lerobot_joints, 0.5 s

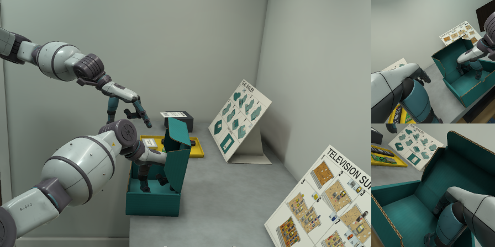R joints 39 26 -46 107 8 -69 43, 682 -33 856, 16 3 -99, 97 16 16, 39, tips 22 17 153, 21 99 155, 9 54 93. L joints 49 65 -53 125 36 -47 46, 610 200 987, 19 -17 -97, -91 34 -24, 85, tips 21 14 152, 22 -129 153, 9 -54 93. Torso joints 543. Base. Camera 432 -1095 1439, 27 91 -31, 96 -26 8
{"right_j1.pos": 39.4, "right_j2.pos": 26.4, "right_j3.pos": -46.2, "right_j4.pos": 106.6, "right_j5.pos": 8.0, "right_j6.pos": -69.2, "right_j7.pos": 42.8, "right_grip.pos": 33, "right_thumb_x.pos": 21.6, "right_thumb_y.pos": 17.3, "right_thumb_z.pos": 153.3, "right_index_x.pos": 21.2, "right_index_y.pos": 99.2, "right_index_z.pos": 154.6, "right_middle_x.pos": 8.6, "right_middle_y.pos": 54.1, "right_middle_z.pos": 93.2, "left_j1.pos": 49.0, "left_j2.pos": 64.5, "left_j3.pos": -53.2, "left_j4.pos": 125.2, "left_j5.pos": 36.0, "left_j6.pos": -46.9, "left_j7.pos": 45.6, "left_grip.pos": 72, "left_thumb_x.pos": 21.2, "left_thumb_y.pos": 13.9, "left_thumb_z.pos": 151.5, "left_index_x.pos": 21.7, "left_index_y.pos": -129.3, "left_index_z.pos": 152.6, "left_middle_x.pos": 8.6, "left_middle_y.pos": -54.3, "left_middle_z.pos": 92.9, "t1.pos": 542.6, "forward.pos": 0.0, "left.pos": 0.0, "turn_left.pos": 0.0}

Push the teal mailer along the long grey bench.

{"right_j1.pos": 39.5, "right_j2.pos": 26.3, "right_j3.pos": -46.2, "right_j4.pos": 106.5, "right_j5.pos": 8.1, "right_j6.pos": -69.1, "right_j7.pos": 42.8, "right_grip.pos": 33, "right_thumb_x.pos": 21.0, "right_thumb_y.pos": 17.7, "right_thumb_z.pos": 153.1, "right_index_x.pos": 21.2, "right_index_y.pos": 99.4, "right_index_z.pos": 154.6, "right_middle_x.pos": 8.6, "right_middle_y.pos": 54.1, "right_middle_z.pos": 93.3, "left_j1.pos": 49.1, "left_j2.pos": 64.5, "left_j3.pos": -53.3, "left_j4.pos": 125.1, "left_j5.pos": 36.1, "left_j6.pos": -46.9, "left_j7.pos": 45.6, "left_grip.pos": 71, "left_thumb_x.pos": 21.3, "left_thumb_y.pos": 14.0, "left_thumb_z.pos": 151.5, "left_index_x.pos": 21.7, "left_index_y.pos": -129.4, "left_index_z.pos": 152.5, "left_middle_x.pos": 8.6, "left_middle_y.pos": -54.3, "left_middle_z.pos": 92.5, "t1.pos": 542.6, "forward.pos": 10.9, "left.pos": -2.1, "turn_left.pos": 0.0}
